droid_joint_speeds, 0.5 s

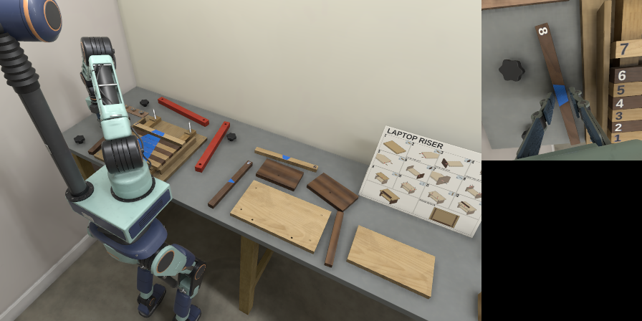R joints -49 49 13 86 -14 47 58, 329 479 41, 0 0 -100, 17 -98 0, 36. Torso joints 402. Base. Camera -433 -669 991, 64 35 -68, 49 -87 2

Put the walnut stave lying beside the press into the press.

[-0.01, 0.05, -0.01, -0.01, -0.01, -0.04, 0.00, 0.74, 0.000, 0.000, 0.000, 0.000]
